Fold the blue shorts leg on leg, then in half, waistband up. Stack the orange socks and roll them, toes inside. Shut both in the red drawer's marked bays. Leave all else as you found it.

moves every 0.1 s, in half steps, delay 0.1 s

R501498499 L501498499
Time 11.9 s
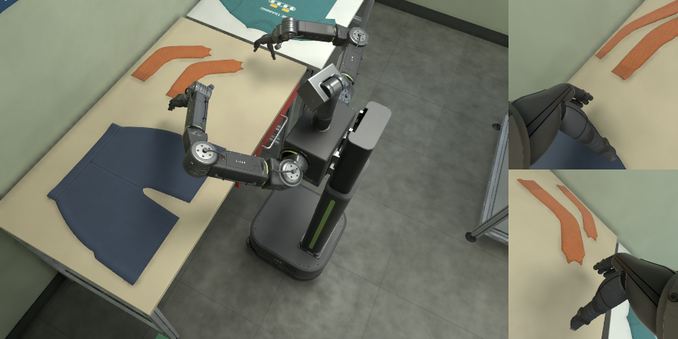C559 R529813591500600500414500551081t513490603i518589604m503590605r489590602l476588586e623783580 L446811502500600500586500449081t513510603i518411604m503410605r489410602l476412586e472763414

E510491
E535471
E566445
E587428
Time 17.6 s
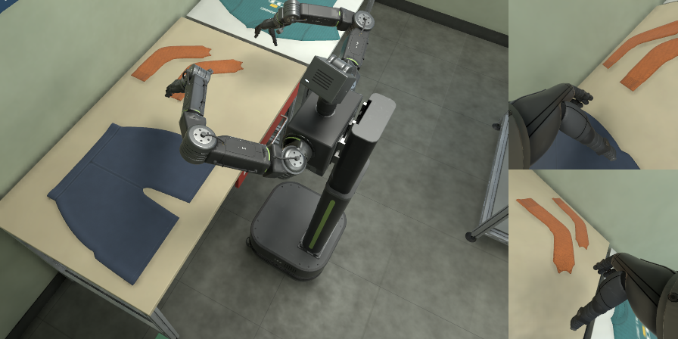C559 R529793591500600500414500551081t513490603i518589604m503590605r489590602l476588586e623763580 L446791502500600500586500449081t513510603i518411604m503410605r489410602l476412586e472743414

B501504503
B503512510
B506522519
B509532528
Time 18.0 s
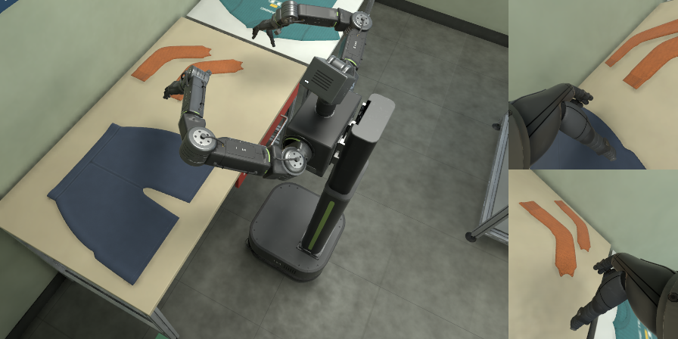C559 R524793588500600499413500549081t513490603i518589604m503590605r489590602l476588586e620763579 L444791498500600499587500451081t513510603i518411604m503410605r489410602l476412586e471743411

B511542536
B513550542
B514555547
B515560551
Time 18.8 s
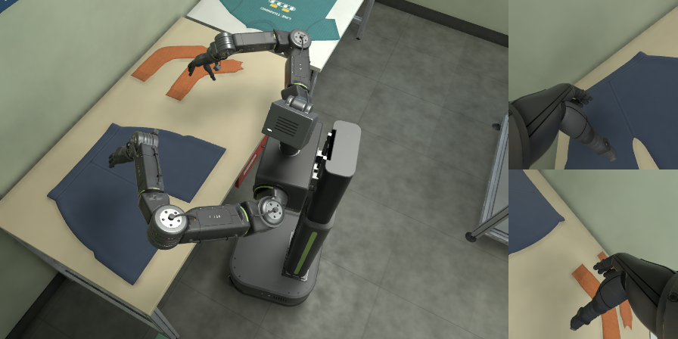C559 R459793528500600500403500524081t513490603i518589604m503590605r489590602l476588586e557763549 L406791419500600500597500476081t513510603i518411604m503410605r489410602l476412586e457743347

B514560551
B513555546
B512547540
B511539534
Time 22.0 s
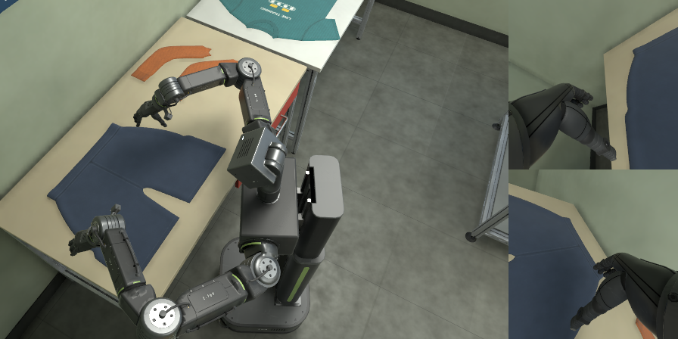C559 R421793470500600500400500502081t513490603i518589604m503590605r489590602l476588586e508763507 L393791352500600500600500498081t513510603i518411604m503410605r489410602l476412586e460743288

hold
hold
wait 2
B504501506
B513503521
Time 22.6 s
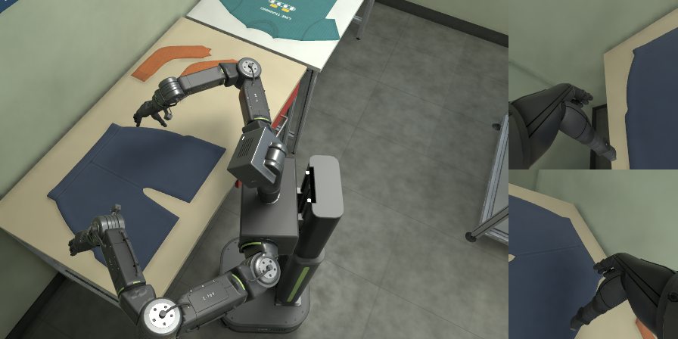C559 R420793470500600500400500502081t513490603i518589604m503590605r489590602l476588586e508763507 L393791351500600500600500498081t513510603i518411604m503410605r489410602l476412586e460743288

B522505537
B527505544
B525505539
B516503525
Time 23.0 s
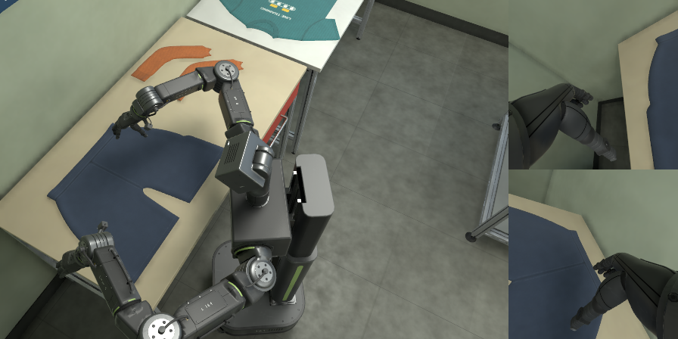C559 R401793454500600500400500491081t513490603i518589604m503590605r489590602l476588586e488762502 L387792334501600500600499509081t513510603i518411604m503410605r489410602l476412586e460743279

hold
hold
hold
hold
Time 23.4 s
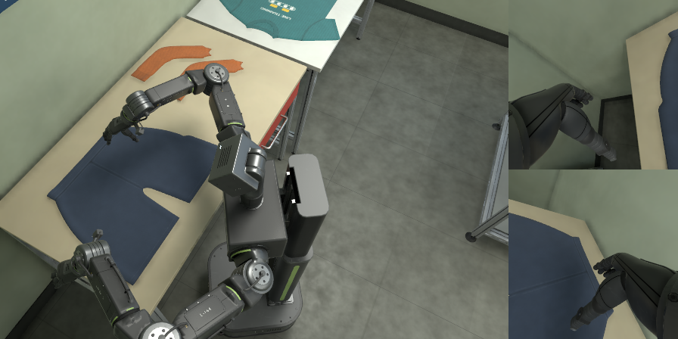C559 R398792450500600500401500488081t513490603i518589604m503590605r489590602l476588586e479763500 L387790330500600500599500512081t513510603i518411604m503410605r489410602l476412586e461743275

hold
hold
hold
hold
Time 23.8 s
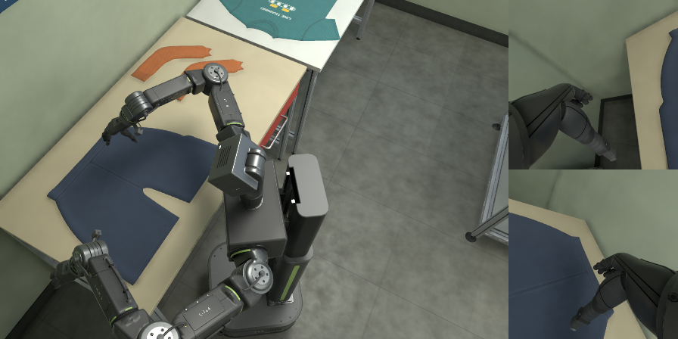C559 R397793450500600500401500488081t513490603i518589604m503590605r489590602l476588586e479763499 L386791329500600500599500512081t513510603i518411604m503410605r489410602l476412586e461743275

R495500495500502500500t500505501i500495501m500494500r500495500l500496502 L506502501500502500500t500495501i500505501m500506500r500506500l500504502
R483506487t500511501i500489501m500489500r500489500l500492504 L507508503500506500500t500489501i500511501m500511500r500511500l500508504
R463512476500506500500t500508501i500488501m500488500r500488500l500492504 L513514506500510500500t500492501i500512501m500512500r500512500l500508504
R447518467500510500500t500505500i500496500m500495500r500495500l500494503 L522520510500516500500t500495500i500504500m500505500r500505500l500506503
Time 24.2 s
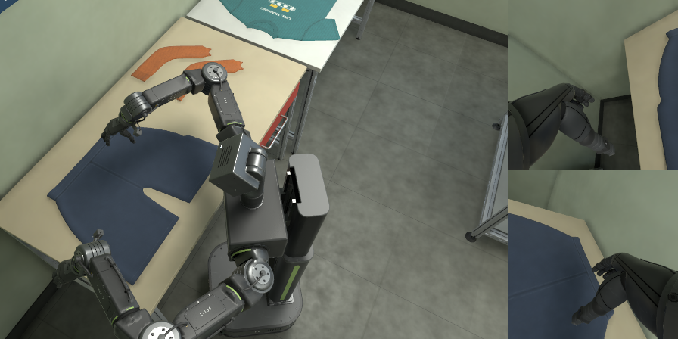C559 R395793449500600500401500489072t513497605i518581606m503582605r490582602l476582589e477762499 L387792330500600500600500510071t513503605i518419606m503418605r490418602l476418589e461743275

R433524455500514502500t500505500i500497500m500496500r500496500 L529526515500520500500t500495500i500503500m500504500r500504500
R422528449500516502500t500509501i500497500m500498500 L534532518500524500500t500491501i500503500m500502500
R415532446500516502500t500502500i500499500r500498500 L534536518500526500500t500498500i500501500
R415534444500516502500t500506500i500497500m500498500r500499500e412464430 L534538518502528500500t500494500i500503500m500502500
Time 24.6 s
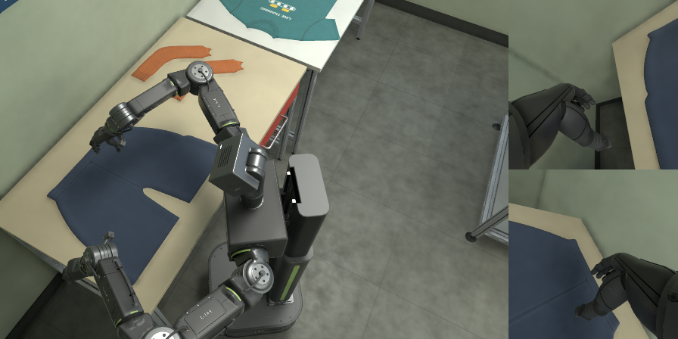C559 R383798442501600500400501497059t513504605i518575606m503576605r490577602l476578591e466755493 L392797333500600499600500498059t513496605i518424606m503424605r490423602l476422591e462745273

R415536444500516502500t501514499i500493500m500496500 L536538518502528500500t500486499i500507500m500504500
R415536444501516504500t500498500i500500499m500499500 L536540520502526500500t500502500i500500499m500501500
R415538446499516504500i500503500m500501500 L536542520500524500500i500497500m500499500
R415540446499516504500 L534544520500524500500e501516492
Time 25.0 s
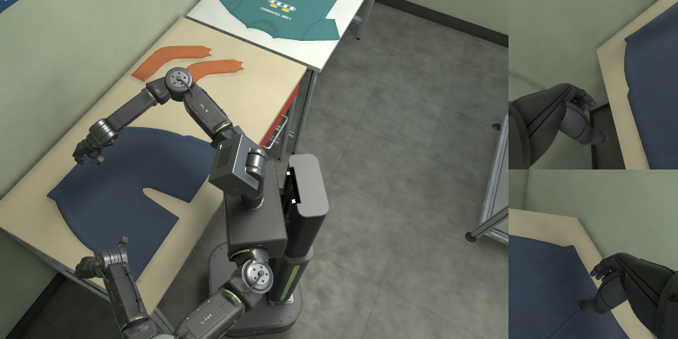C559 R368805433501600500400501507051t513510605i518573605m503574605r490576602l476578591e451750480 L397804336500600500598500481051t513490605i518427605m503426605r490424602l476422591e463749270

R416542448498516502500 L534546518500522500500
R416544448500516502500 L534546518502522500500
R418546448500516502500 L534548518500522500500
R419546447501516504500 L534550518500522500500
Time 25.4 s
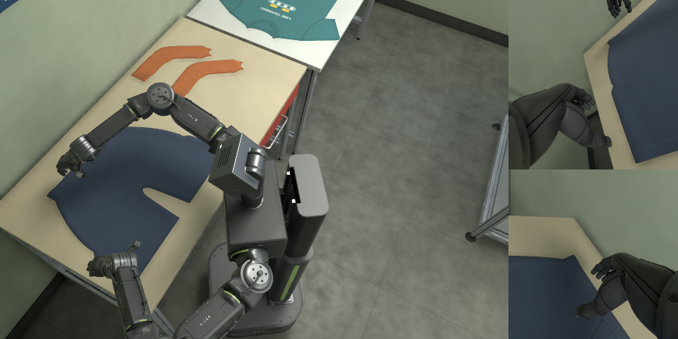C559 R352812424501600500401501516060t513503605i518576606m503576605r490576602l476578591e438752465 L403812340500600500595500468060t513497605i518424606m503424605r490424602l476422591e463752268

R426544450501514504500 L530548519500520500500
R435540457501512504500 L527542515502518500500
R452530468498510502500 L521532513502514500500
R468520479 L516520507500510500500
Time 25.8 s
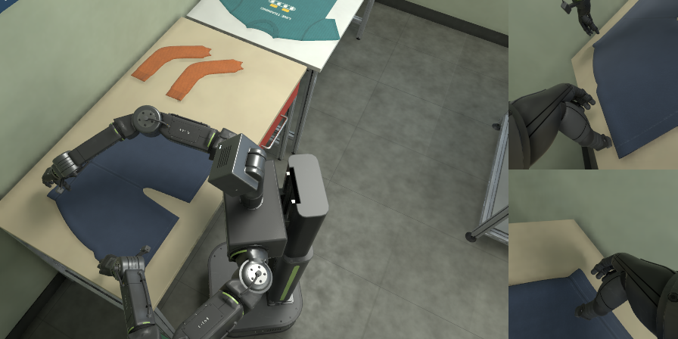C559 R339820416501600500403501524060t513503605i518576606m503576605r490576602l476578591e429760448 L408820343500600500590500457060t513497605i518424606m503424605r490424602l476422591e462757267

R484510491500504502500 L509510505
hold
hold
hold
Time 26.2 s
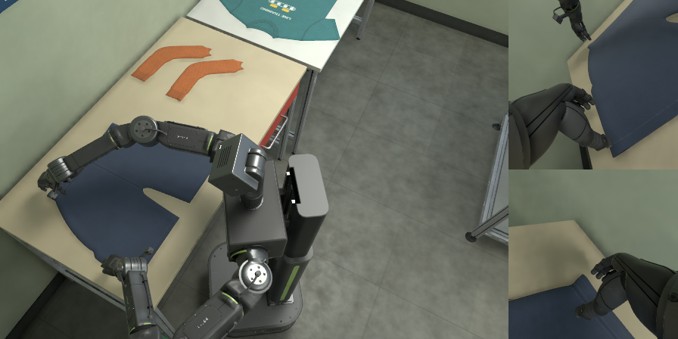C559 R336822414500600500404500526060t513503605i518576606m503576605r490576602l476578591e426764440 L409822343500600500589500454060t513497605i518424606m503424605r490424602l476422591e462758267

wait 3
R506496501 L504498501
hold
hold
L502498500
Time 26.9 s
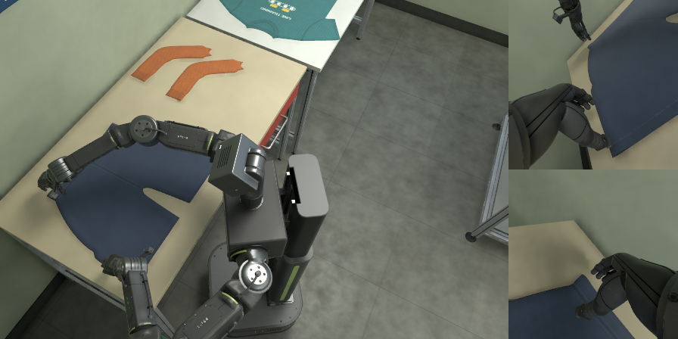C559 R336822414500600500404500526060t513503605i518576606m503576605r490576602l476578591e427764441 L409822344500600500589500454060t513497605i518424606m503424605r490424602l476422591e462758267

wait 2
R504510499 L502510502
R504522499 L501520504
R504530499 L501528504
R502530500 L501532504e489512508
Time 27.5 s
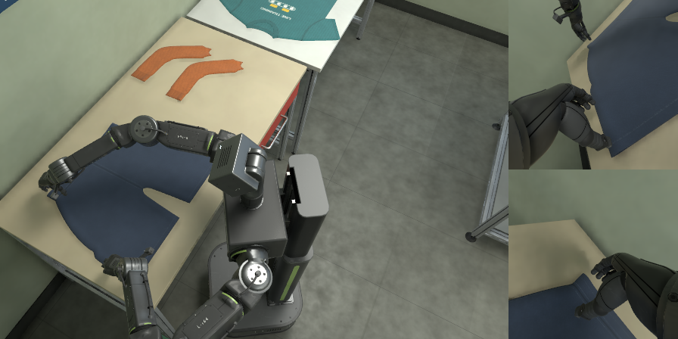C559 R337824414500600500404500526060t513503605i518576606m503576605r490576602l476578591e426764441 L409824344500600500589500454060t513497605i518424606m503424605r490424602l476422591e462759267

R502530500 L501532504
R504530499 L501530504
R504520499
L502510500
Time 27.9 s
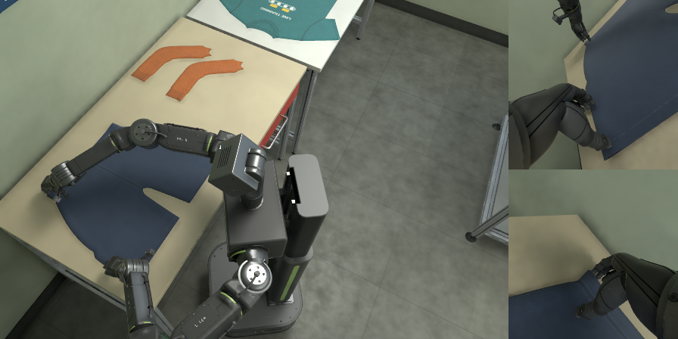C559 R336829414500600500404500526060t513503605i518576606m503576605r490576602l476578591e426767440 L409829344500600500589500454060t513497605i518424606m503424605r490424602l476422591e460762268

hold
hold
hold
R502500500
R502502500 L502500502
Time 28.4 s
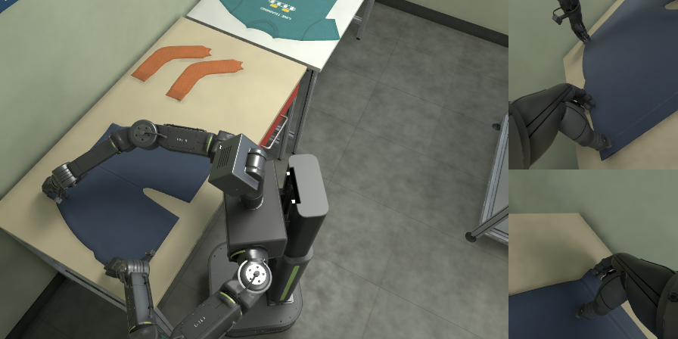C559 R336830414500600500404500526060t513503605i518576606m503576605r490576602l476578591e426768440 L409831344500600500589500454060t513497605i518424606m503424605r490424602l476422591e460762268

R504504499 L502502502
R504504501 L502504502
R504504501 L502504500
R502504502 L502506500
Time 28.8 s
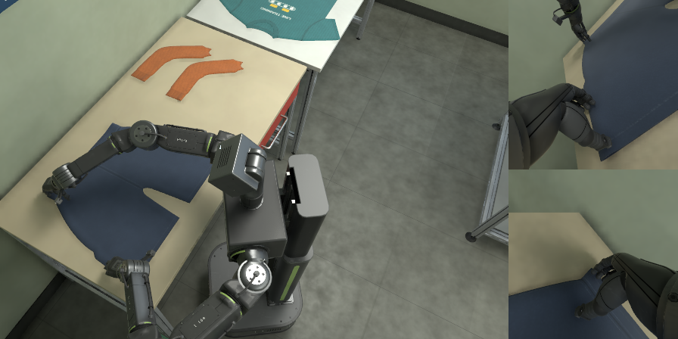C559 R336831414500600500404500526060t513503605i518576606m503576605r490576602l476578591e426769440 L409831344500600500589500454060t513497605i518424606m503424605r490424602l476422591e460763268

R502504500 L502506500
R504504499 L502506500
R504504499 L502504502
R504504501 L502504502
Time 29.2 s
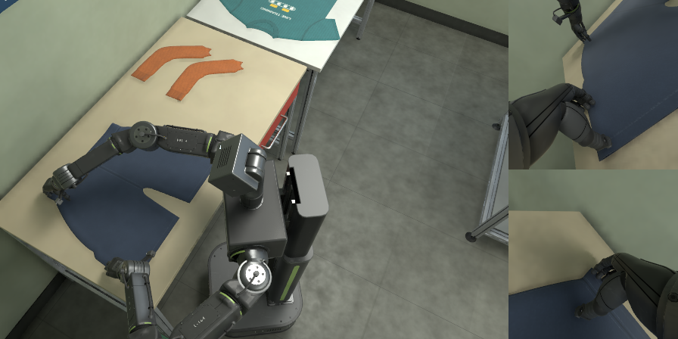C559 R336832413500600500404500526060t513503605i518576606m503576605r490576602l476578591e426769439 L409832344500600500589500454060t513497605i518424606m503424605r490424602l476422591e460763269

R502506502 L502504502
R502506502 L502504500t500498500i500501500m500501500r500505500l501505501
Rt500502500i500499500m500499500r500495500l501495501 L502504500t500493500i500504500m500503500
Rt500508500i500496500m500497500 L502506500t500488500i500506500m500504500l500504501
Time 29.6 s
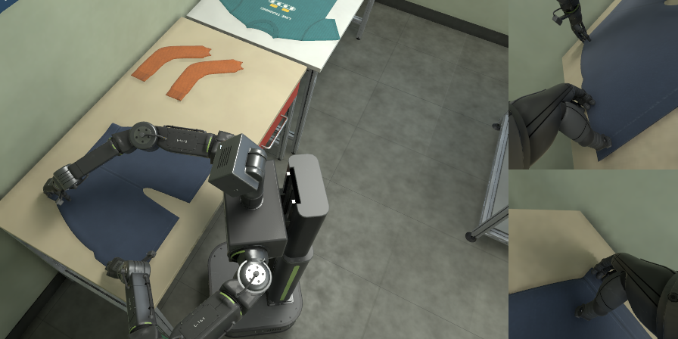C559 R336833414500600500404500526060t513503605i518576606m503576605r490576602l476578591e426770439 L409833344500600500589500454059t513496605i518424606m503425605r490426602l477425592e460764269

R502504502t500513500i500493500m500496500 Li500506500m500504500r500503500l500503500
Rm500496500r500497500l500498500 L500504500t500494500m500504500r500505500l500504500
Rt500506499i500495500m500496500r500496500l500496500 Li500503500m500505500r500506500l500506500
Rm500495500r500494500l500494500 Lt500499500i500503500m500505500r500506500l500505500
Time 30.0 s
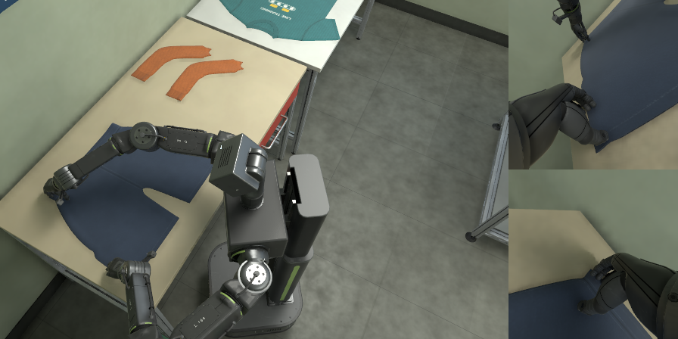C559 R336833414500600500404500526047t513512605i518571606m504572605r490570602l477572592e426770439 L409833344500600500589500454046t513488605i518430606m503429605r490431602l477430592e459764269

Rt500501499i500497499m500495500r500494500l500494500 Ll500504500
Ri500497500r500495500l500495500 Lr500503500l500503500
Rm500497500r500496500 L502504500t500500499r500502500
Rl500498500 Lr500502500
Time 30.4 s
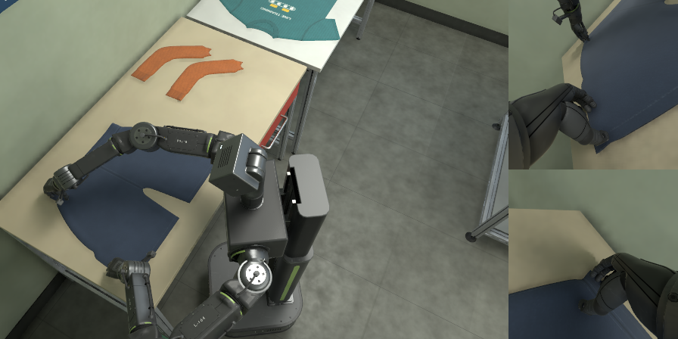C559 R336833414500600500404500526043t513513604i518568605m504568605r490564602l477565592e426770439 L409834344500600500589500454044t513489605i518431606m503432605r490437602l477435592e459764269

Rr500498500 Lm500502500l500501500
R504504499t500503501i500497500m500497501l500499500 Lt500497500i500503500m500503500
Rt501513499i500492499m500494500 L502504500t501486499i500508499m500506499
R506504499t502525494i500485498m500491499r500499500l500499500 L500504502t502474494i500515497m500509498r500501500
R506504501t503533489i500481496m500488498r500497500l500497500 L498504502t503467489i499520496m500512497r500502500l500502500
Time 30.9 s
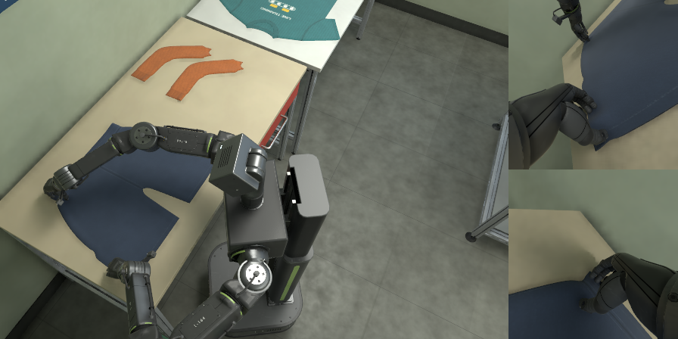C559 R336833414500600500404499526038t513515605i517565605m504565605r490561602l477563592e426770439 L409834344499600500589500454040t513486604i518433605m504434605r490438602l477436592e459765269

R506502501t503527489i500483496m500489498r500494500l500494500 Lt502473490i499518496m500511498r500505500l500505500
R508502501t502518492i499486496m500490498r500493500l500492500 L498502502i500513497m500510499r500507500l500507500
Rm500491498r500494500l500493500 Lt501490496i500512497m500508499r500508500l500508500
R506502499t501513494i499487496m500492498r500495500l500495500 L498504500t501488495i500513496m500509498r500507500l500507500
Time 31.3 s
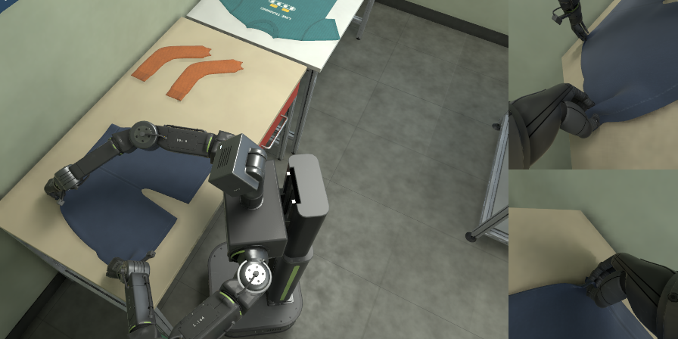C559 R337834413500600500404500526002t514539599i517553604m503554603r490555602l477556592e426770440 L408834345500600500589500454001t514460598i517447603m503445604r490444602l477442592e459765269

R506504499t502514493i500486495m500492498r500496500l500496500 L498504502t502487494i499514496m500509498r500505500l500505500
R506504499t502515493i500485495r500496500l500497500 L498504502t502486493i500514495m500509497r500504500l500504500
R508504499i500484495m501493498r500496500l500497500 L498504502t502485493i500515495m500509498r500503500l500503500
Rt502516492m501493498 Lt502484492m501509497r500503500l500503500
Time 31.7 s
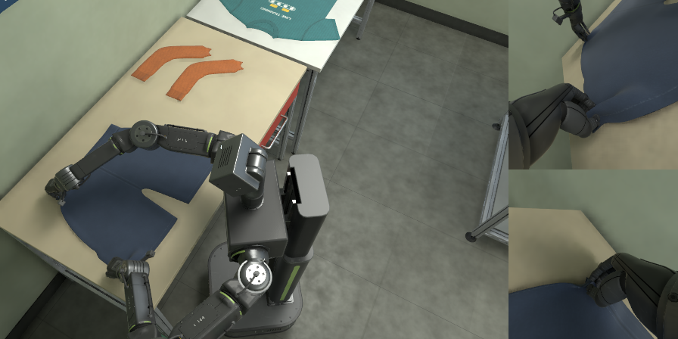C559 R338834413500600500404500526000t514539599i517553604m503550603r490550603l477551592e426769440 L408834345499600500589501454000t514461599i518449604m503448604r490450602l477449592e459765269

R506504499t502517491i500483494m501492498r500497500l500498500 L498504502i499515494m501510497
R506506501i500482494r500497499l500498500 Lt502483491i499516494r500503500l500502500
R506506501t502518490i499482493m500492497l500498500 L496504503m500510496
R506506501i498481493m500492497r500497500l500498500
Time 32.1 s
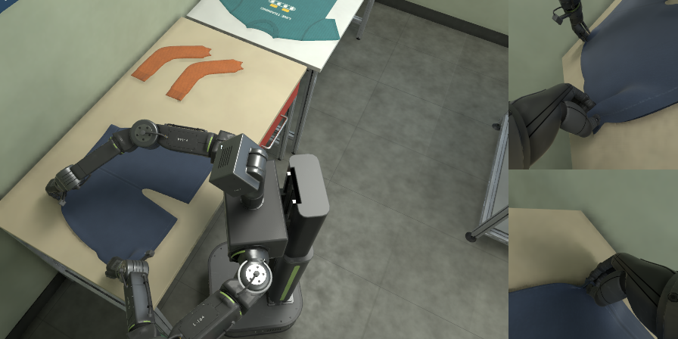C559 R338833413499600500404499526000t515539600i519552605m504549604r490547602l477549592e426769441 L407834345499600500589501454000t515461600i518449605m504449605r490453603l477452592e458765270

R508506499t501519490m500491497l500498500 L496504503t502482490i498517493m500510496l500501500
Rr500498500
R506506501t502520489i501480492r500498499l500498500 L496504501r500501500
Rm501491496 Lm501510496l500501500
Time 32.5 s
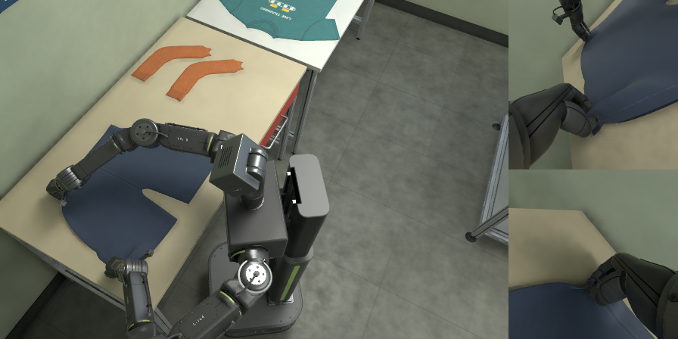C559 R339833413499600500403499526000t514539600i516552605m503548605r489546603l477547592e426768441 L407834346500600500589500454000t513461600i514449605m503450605r490454603l477453592e458765270

Rt502520489r500498500
R504504499m501491496r500498500l500499500 Lt503481490
Rt502518490i491486494l500499500 Li503518493
Rr500498500l500498500 Lr500501500
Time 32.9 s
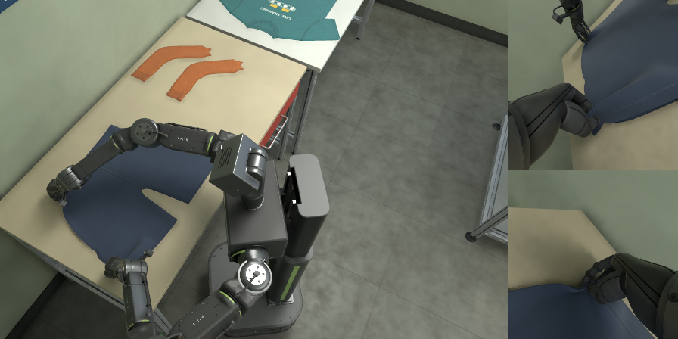C559 R339833413500600500404500526000t515542599i526547605m504548605r489544602l477545592e426768442 L406834346499600500589500454000t514461600i514449605m504450605r490455603l477454592e458765270

Rt503518490i492484493m500490496 Ll500501500
Ri495481492 L502504502m500511495
Rt504518489r500499500 Lt500480489
R502506502i497480491m502490496r500498500l500499500
Rt504519489i496480491 Lr500501500
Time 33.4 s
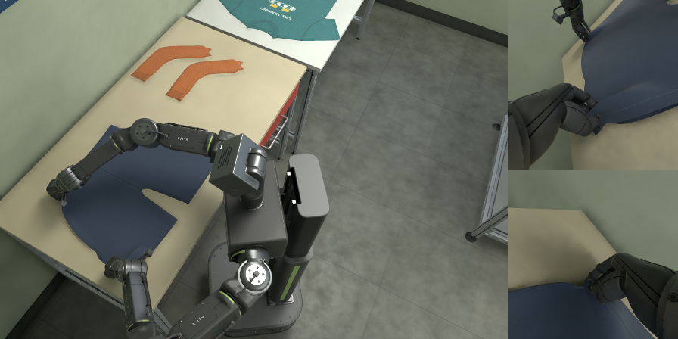C559 R339833413500600500403500526000t513543600i521550606m502547605r489542602l476543592e426768442 L406834346499600500589500454000t517461600i522450605m503450606r490456603l477454592e458765270

hold
Ri498479491m501490495
Rt504520488
R504506501 L502502500
R505500503498500500500i498478490l500499500 L502494502
R505492505496500501500 L503484504
